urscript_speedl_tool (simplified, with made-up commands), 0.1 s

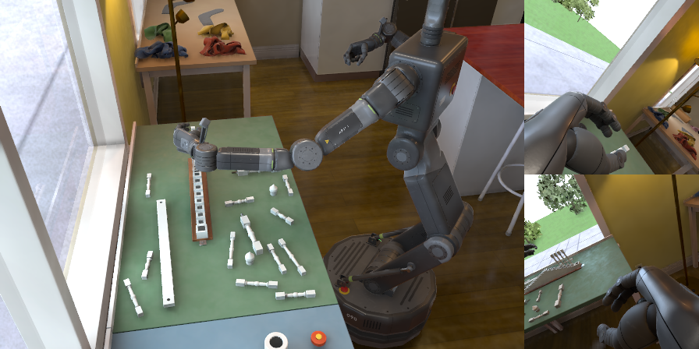R 397 816 1927, -30 50 -81, -94 0 35, 24, tips 15 27 124, 24 66 125, 6 66 125, -10 40 66, -22 39 59. L -240 826 1386, 16 23 96, 98 8 -18, 25, tips 15 -27 124, 24 -67 126, 6 -66 125, -10 -40 66, -21 -39 59. Base. Camera 1893, 0 59 80, 100 0 0

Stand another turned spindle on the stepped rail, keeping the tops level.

right: speedl(in_tool([0.000, 0.000, 0.000, 0.00, 0.00, 0.00]), a=5)
right: rq_move(190)
right: set_thumb([0.000, 0.000, 0.000])
right: set_index([0.000, 0.000, 0.000])
right: set_middle([0.000, 0.000, 0.000])
right: set_ring([0.000, 0.000, 0.000])
right: set_little([0.000, 0.000, 0.000])
left: speedl(in_tool([0.006, -0.003, -0.006, -0.05, -0.05, 0.02]), a=5)
left: rq_move(190)
left: set_thumb([0.000, 0.000, 0.000])
left: set_index([0.000, 0.000, 0.000])
left: set_middle([0.000, 0.000, 0.000])
left: set_ring([0.000, 0.000, 0.000])
left: set_little([0.000, 0.000, 0.000])
set_base([0.000, 0.000, 0.00])
